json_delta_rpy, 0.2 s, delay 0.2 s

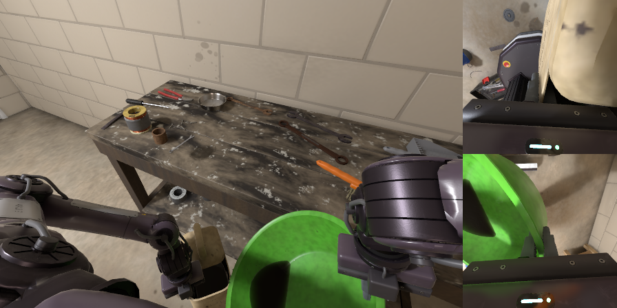R 319 -149 990, -9 -33 -94, 5 -94 33, 10. L 213 222 671, -11 -14 -98, 74 -68 2, 3. Head 26 43. Camera 129 38 1409, 66 32 -68, 44 -90 0

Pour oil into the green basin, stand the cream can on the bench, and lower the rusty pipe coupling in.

{"right": {"position": {"x": 11.8, "y": 17.6, "z": 14.1}, "rotation": {"roll": 3.3, "pitch": -1.2, "yaw": -1.8}, "grip": 0.00}, "left": {"position": {"x": 5.4, "y": 33.1, "z": 32.9}, "rotation": {"roll": 0.0, "pitch": -1.1, "yaw": -0.6}, "grip": 0.00}}
